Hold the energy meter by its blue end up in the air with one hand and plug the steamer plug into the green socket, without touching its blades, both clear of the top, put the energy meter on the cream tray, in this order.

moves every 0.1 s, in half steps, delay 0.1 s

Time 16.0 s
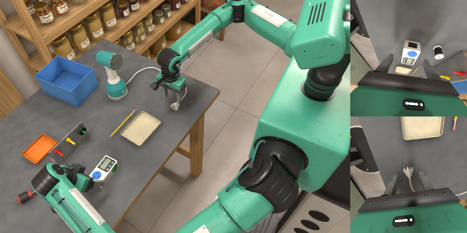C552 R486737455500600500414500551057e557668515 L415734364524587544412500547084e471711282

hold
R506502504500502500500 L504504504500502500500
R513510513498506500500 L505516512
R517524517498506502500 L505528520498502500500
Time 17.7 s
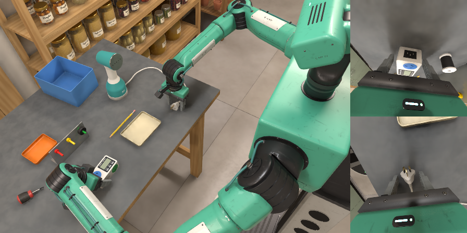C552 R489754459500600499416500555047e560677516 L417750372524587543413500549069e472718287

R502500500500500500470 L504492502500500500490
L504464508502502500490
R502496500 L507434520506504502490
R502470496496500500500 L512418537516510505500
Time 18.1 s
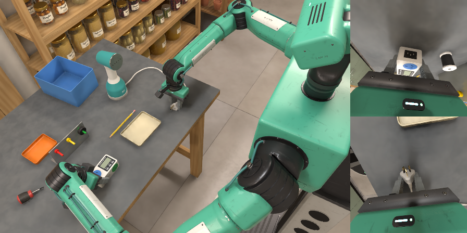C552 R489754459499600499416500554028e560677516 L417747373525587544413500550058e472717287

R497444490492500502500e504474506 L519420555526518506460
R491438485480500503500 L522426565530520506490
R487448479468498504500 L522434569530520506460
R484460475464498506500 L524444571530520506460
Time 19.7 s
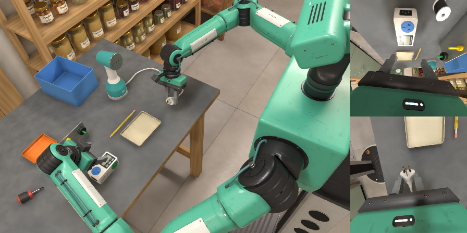C552 R486740453495596474415510552028e565676519 L418725383528579554421487560082e467714294

L486542461478490497500
L493544476484494497500
L497532488492496499500
L500512496
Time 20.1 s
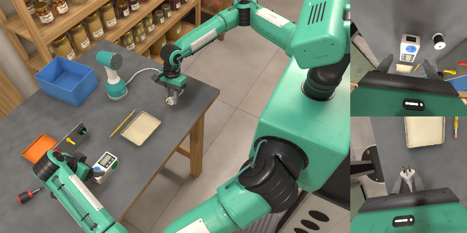C552 R486740453495596474415510552028e565676519 L414735374527586543416499555085e467712291

hold
hold
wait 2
L504498502
hold
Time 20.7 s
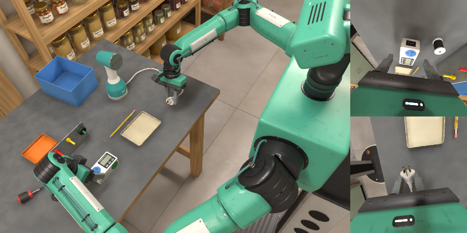C552 R486740453495596474415510552028e565676519 L414737373527587542416499554085e468713291

hold
L504500500
L506512504498500500500
L506528508
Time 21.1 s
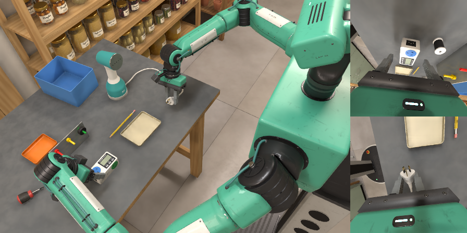C552 R486740453495596474415510552028e565676519 L414737373527587542416499554085e468713291

L509540511500502500500
L511544511
L509540509
L506528508
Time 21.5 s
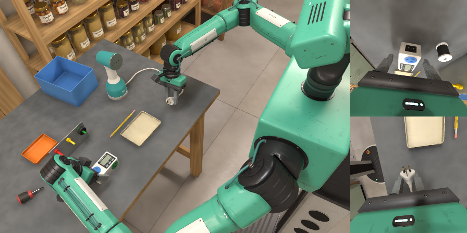C552 R486740453495596474415510552028e565676519 L415745376527587541417500555085e469716292

L504514504
hold
hold
L504502500
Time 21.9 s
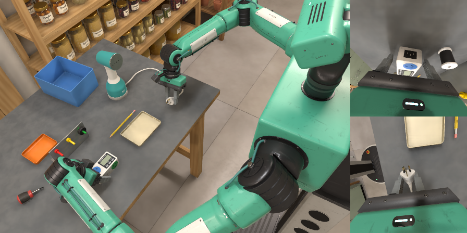C552 R486740453495596474415510552028e565676519 L416750376527587541416500555085e470718293

L504508500
hold
hold
hold
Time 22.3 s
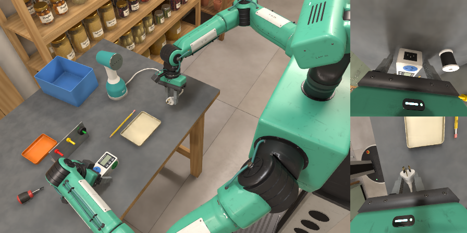C552 R486740453495596474415510552028e565676519 L416751376527587541416500555085e470718293

L502496500500498502460
L500496498500498502460
L502496498500500500460
R502496500498500500500 L502496500500500500460
R500486496488500503500 L502496500500500500490
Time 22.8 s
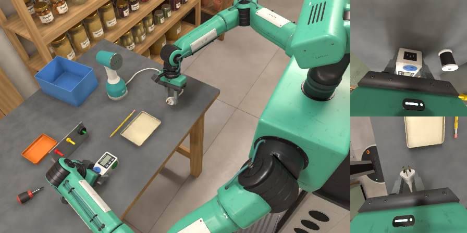C552 R486740453495596474415510552028e565676519 L416751376526587542416499554058e471718292

R499474490478498503500 L502496500500500500490
R497470484472498504500 L502496500500500500490
R491472481466498506500 L504492502
R487476479464498506500 L504466508502502502500
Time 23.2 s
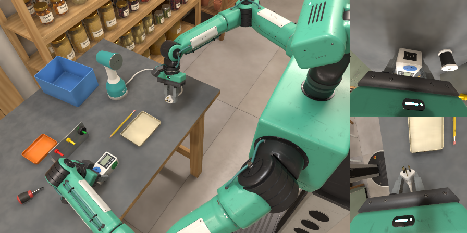C552 R485735451494592460414516549028e568678520 L416751376526587541416499554058e470718292

R485478477464498506500 L507436518506504502500
R484480475464498506500 L514420533516508503500
R484482473464498506500 L519418551526516504500
R482482473464498506500 L522424561532520506500
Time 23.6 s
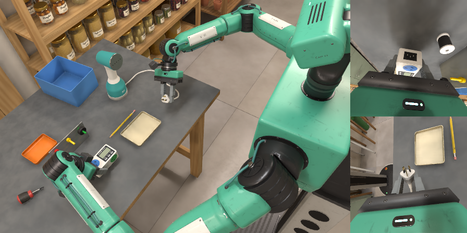C552 R481731446491577437413525542028e570686520 L417740380526585546418495557058e469716293

R482484475464500504500 L524432565532518506500
R482484475464500504500 L526440566532518504500
R482484475464498506500 L526444568532520504500
R480484475464498506500 L526448568530518506500
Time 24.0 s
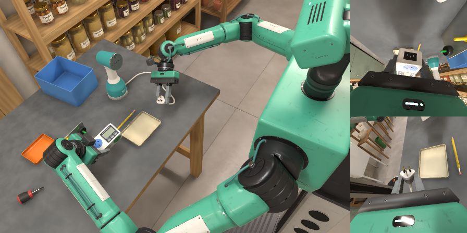C552 R476727440490557418411532534028e570696517 L422725395531573561428476565058e467718300

R481484477462498506500 L526452568532518506500
R481482477462498506500 L528456566532518506500
R481482479464500506500 L528458566532518506500
R481480481464500506500 L528458566532518506500
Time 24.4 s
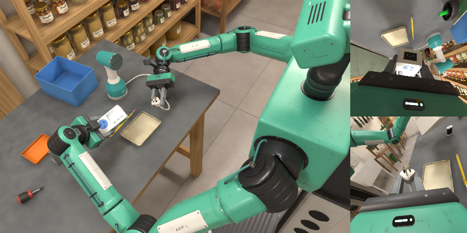C552 R471724435489532406409536522028e568707511 L427714410537559572439457567058e467721311

R479480481464498506500 L530462564530518506500
R479478483464498506500e475536459 L528464562530518506500
R479474487464498506500 L528466560532518504500
R482472493464498504500 L528470558532518504500
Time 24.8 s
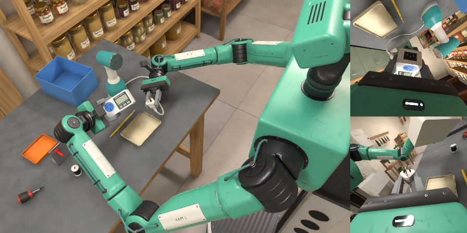C552 R466720431490505401408536511028e564716503 L433706425546543578451439562058e468723323

R482470495466498504500 L527472554532518506500
R484468501476500504500 L527476548530518506500
R488468505484500503500 L525480543528518506500
R494478504 L522488531524514504500
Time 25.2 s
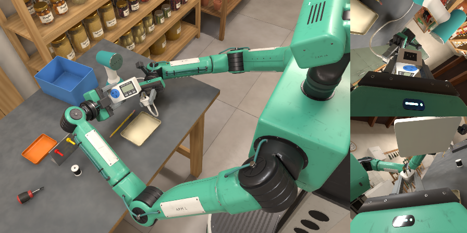C552 R461714430491481402406535502028e559722495 L438701437556526579463423552058e470725335

R500492502496500500500 L517496517518510503500
L510498507
hold
hold
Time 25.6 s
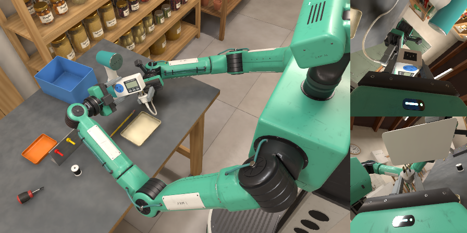C552 R460711431491477403406535500028e558722494 L442700442562517577469416544058e472726341

hold
hold
L502498498
R504496496 L502498496
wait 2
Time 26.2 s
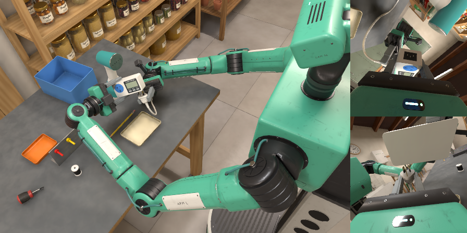C552 R460711430491477403406535501028e559722494 L441700442561517577469416544058e472726341

hold
R502496494498500500500
R501492486496500500500
R501490484496502500500
R499490486
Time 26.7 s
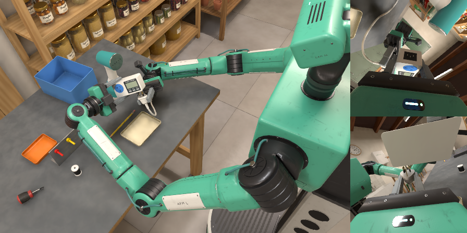C552 R460710429491476403406535500028e558723493 L441700442561517577469416544058e472726341

R499490492498500500500
R500490498498500500500
R500490502
R500490502
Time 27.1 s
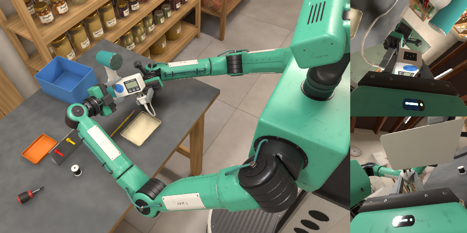C552 R460709428490475404406535501028e558723492 L441700442561517577469416544058e472726341

R500490502
R500490502
R500490504
R500490502
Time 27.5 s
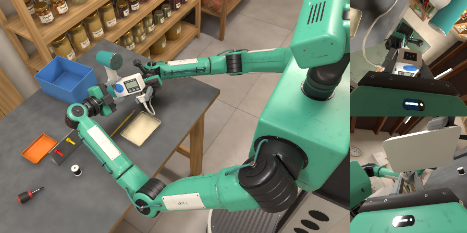C552 R459707428490475404406535501028e558722493 L441700442561517577469416544058e472726341

R502492500
hold
hold
R502492502 L504502498500502504500
R500488504 L504504498
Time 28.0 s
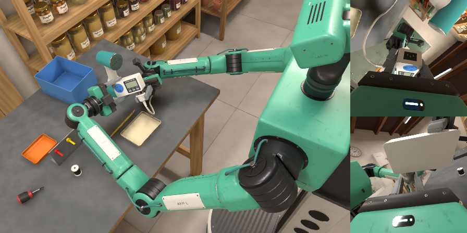C552 R459707429490475404406535501028e557722493 L441699442561517577468416544058e472726341

R498484506 L506506496500502504500
R498482504 L506506496500502506500
R498480506 L506508494
R498480506 L506510494498504506500
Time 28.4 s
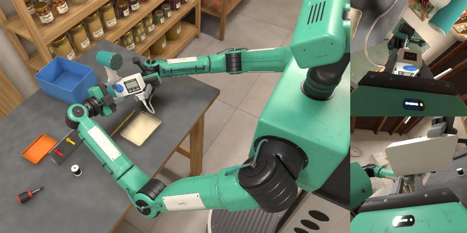C552 R458705430490475404406535501028e557721493 L442700442561516578468415543058e472727341

R497480508 L506512494499506508500
R497478508 L508514494
R497476508 L510514493497506510500
R497476510 L510516493
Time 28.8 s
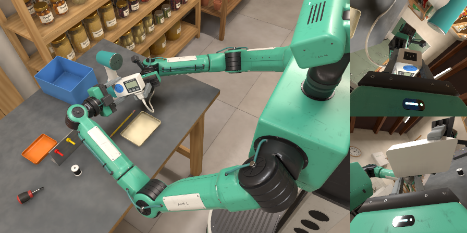C552 R458704430490476403407536501028e556720494 L441699442561515578468415542058e472727341

L510518493
hold
hold
R497480508 L508516494497508512500
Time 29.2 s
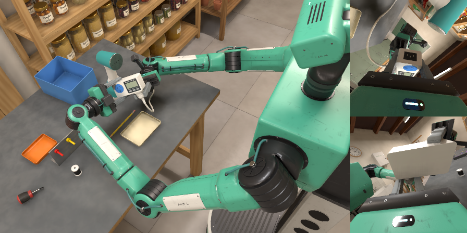C552 R458704430491476403407536500028e556720494 L442700442561516578468415543058e472727341

L509516491
R497478508
R495476510 L509518491497508512500
hold
